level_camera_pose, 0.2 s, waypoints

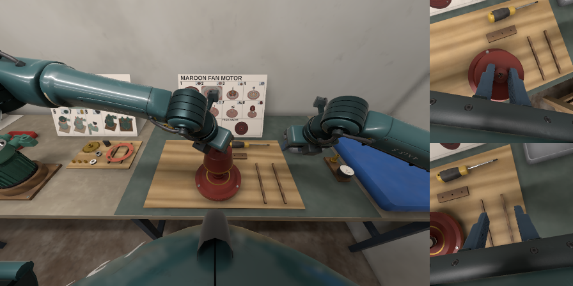R 248 350 335, 3 89 46, 100 -1 -4, 42. L 12 323 316, 28 85 44, 84 0 -54, 23. Base. Head 0 45. Camera 1337, 0 70 71, 100 0 0
R562588334503589546600499496042 L503581329528585544584500446023 B500500500 E500500

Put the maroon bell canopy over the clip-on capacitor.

L503588329528585544584500446011 E497500
